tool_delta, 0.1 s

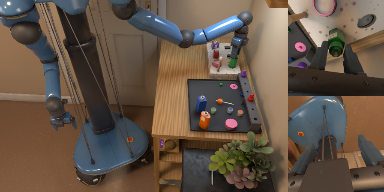R -490 1094 823, -4 99 13, -100 -3 -6, 94. L 487 876 1148, 0 100 0, 66 0 75, 36. Base. Camera 1821, -3 72 69, 100 5 0

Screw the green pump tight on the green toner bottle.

R500500500 L500500500500500442500 B500500500
